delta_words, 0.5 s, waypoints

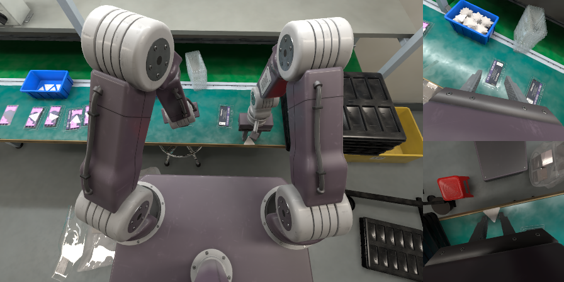R 150 743 366, 0 100 1, -100 0 2, 32. L -113 662 433, -13 82 56, 97 0 23, 62. Camera 755, 0 90 43, 100 0 0

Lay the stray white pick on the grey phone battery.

R down 2 near 9 tipaway 0 open 1 L left 1
